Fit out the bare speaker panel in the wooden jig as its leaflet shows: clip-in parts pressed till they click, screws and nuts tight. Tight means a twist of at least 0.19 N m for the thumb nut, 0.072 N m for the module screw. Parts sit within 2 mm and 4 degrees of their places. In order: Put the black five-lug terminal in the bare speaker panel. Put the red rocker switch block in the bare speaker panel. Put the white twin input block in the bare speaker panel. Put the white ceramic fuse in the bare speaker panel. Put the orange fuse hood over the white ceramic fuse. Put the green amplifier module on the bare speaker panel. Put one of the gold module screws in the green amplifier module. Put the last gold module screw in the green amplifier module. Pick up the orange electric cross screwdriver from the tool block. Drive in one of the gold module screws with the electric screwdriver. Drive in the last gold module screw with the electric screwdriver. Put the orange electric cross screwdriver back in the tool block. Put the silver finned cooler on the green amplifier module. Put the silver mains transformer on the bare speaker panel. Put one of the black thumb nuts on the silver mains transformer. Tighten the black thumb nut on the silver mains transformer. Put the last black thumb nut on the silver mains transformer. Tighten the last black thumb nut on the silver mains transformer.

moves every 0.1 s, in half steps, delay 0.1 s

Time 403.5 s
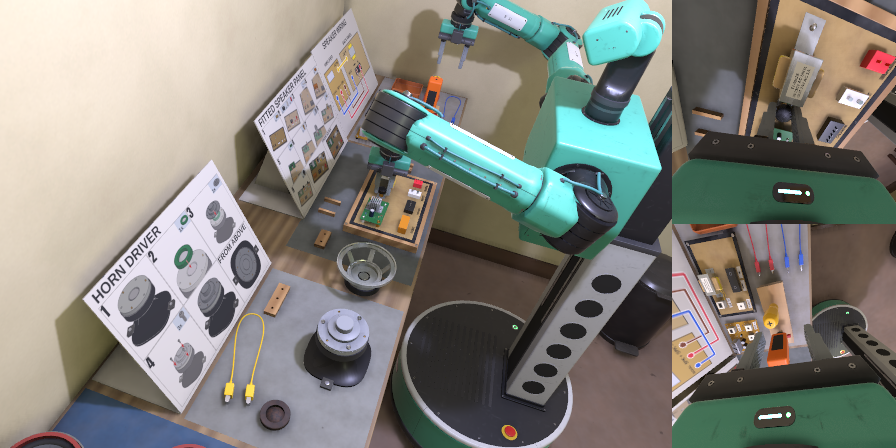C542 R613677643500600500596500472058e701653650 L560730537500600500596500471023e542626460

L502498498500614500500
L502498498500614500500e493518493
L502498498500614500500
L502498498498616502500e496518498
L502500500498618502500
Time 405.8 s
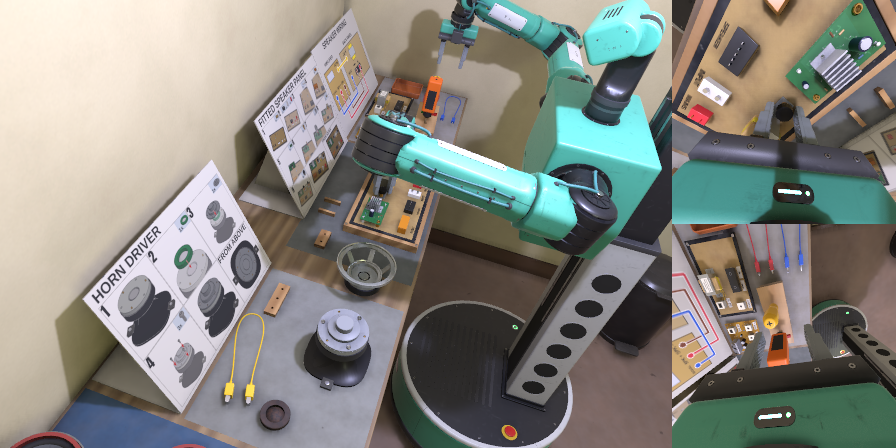C542 R613677643500600500596500472058e701653650 L560730537500600500403500477030e538636455

L500432496500498500500
L491436493500486500500e505462486
L481454490500472502516
L465452487500456504500
L454442484502444504500
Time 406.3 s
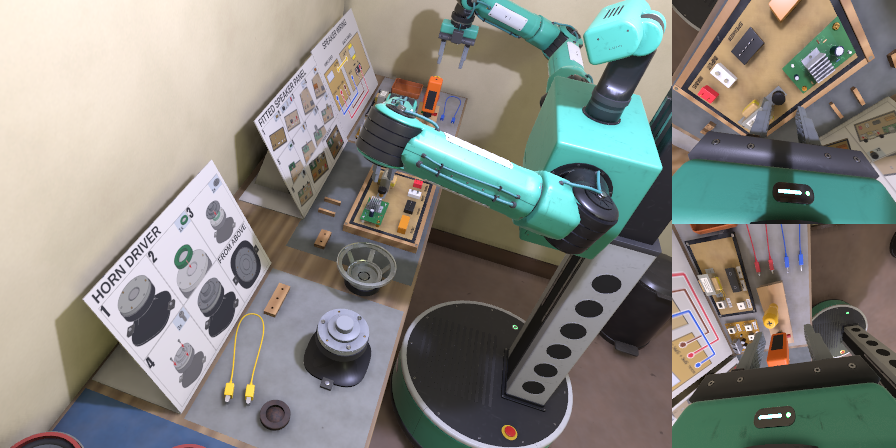C542 R613677643500600500596500472058e701653650 L557717536499600500407499463045e539629452

L452436482502440504500e507462469
L454436482503440506500e512456475
L452436482503440506500e512458475
L450436482505438506500e512462475
L452440480504440504500e512466477
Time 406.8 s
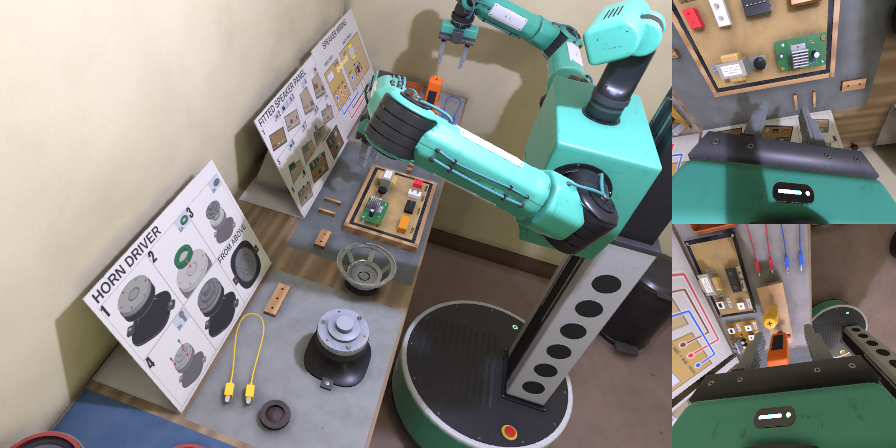C542 R613677643500600500596500472058e701653650 L543700532494600500443497418046e541618444

L452444480504440504500e512470481
L452450480507440505500e511474483
L452460482507440505500e511476487
L452468482507440505500e509480491
L452474482507440505500e507486493
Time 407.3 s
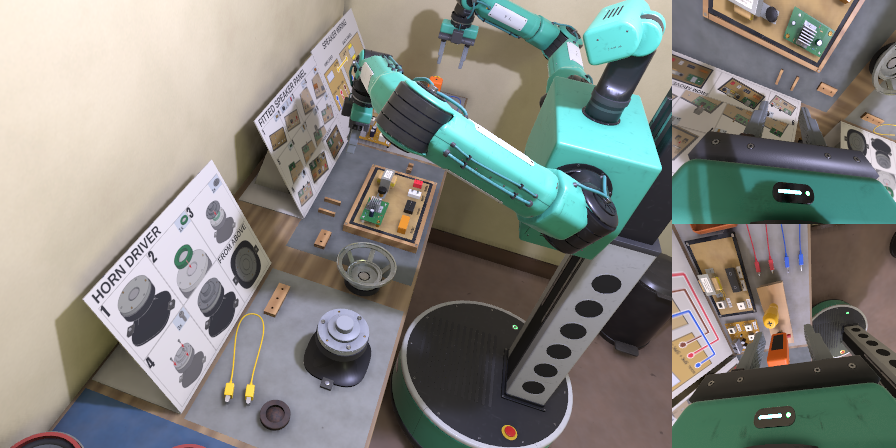C542 R613677643500600500596500472058e701653650 L530687527490599501497501400046e545609437

L452478480508440503500e505488493
L452484480508440503500e504492498
L450488480508440505500e504492498
L452492482508440505500e502496500
L452494482510440505500e502498500
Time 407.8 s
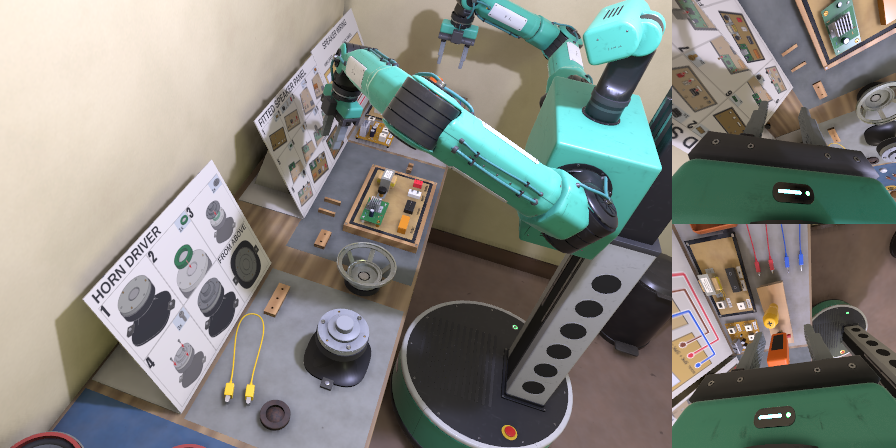C542 R613677643500600500596500472058e701653650 L516682523486599501553508415046e547606435

L452498482510440505500e502498500
L452498482512440505500e500498502
L452496482512440505500e500500502
L452498480512440505500e500500504
L452498480512440505500
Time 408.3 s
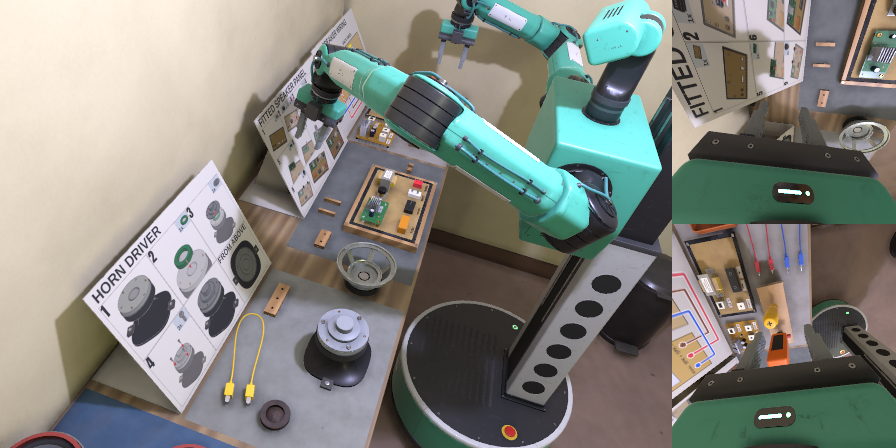C542 R613677643500600500596500472058e701653650 L502682518481598501589518459046e547605434

L452496480512440505500
L452498482514442505500
L452498482514442505500e488522499
L452498480514440505500
L452498480516442505500
